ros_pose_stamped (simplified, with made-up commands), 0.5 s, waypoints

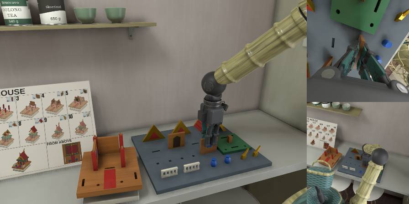R 677 -110 72, 0 0 -100, -100 -5 0, 7. Camera -17 289 535, 90 -23 -36, -25 -97 -2
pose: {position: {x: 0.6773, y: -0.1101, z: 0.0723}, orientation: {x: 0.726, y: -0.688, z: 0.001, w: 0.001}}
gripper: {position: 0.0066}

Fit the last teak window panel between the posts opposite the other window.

pose: {position: {x: 0.6753, y: -0.0803, z: 0.1356}, orientation: {x: 0.772, y: -0.636, z: 0.002, w: -0.001}}
gripper: {position: 0.0000}
